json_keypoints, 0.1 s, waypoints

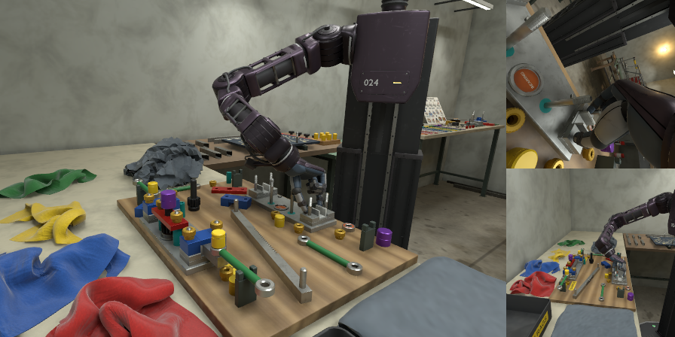R 364 -106 64, 13 40 -91, -90 44 6, 23, tips 13 12 105, 12 59 105, 5 37 53, -8 36 47, -19 35 43. Base. Camera 1037 41 319, -88 -39 -25, -41 91 3
{"arm": {"points": [348.0, -153.7, 173.0, 383.4, -115.2, 62.8, 344.6, -96.3, 65.5], "thumb": [12.7, 12.4, 104.6], "index": [12.5, 59.1, 105.4], "middle": [5.2, 37.3, 53.0], "ring": [-8.1, 35.8, 47.5], "little": [-18.6, 34.7, 43.1]}, "base": [0.0, 0.0, 0.000]}

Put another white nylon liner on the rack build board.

{"arm": {"points": [348.4, -153.7, 191.5, 380.0, -112.2, 81.9, 347.4, -96.5, 84.5], "thumb": [11.7, 19.4, 103.6], "index": [12.4, 59.3, 105.4], "middle": [5.2, 37.4, 53.6], "ring": [-8.6, 36.3, 48.0], "little": [-18.4, 34.7, 43.1]}, "base": [-0.2, 0.0, 0.000]}
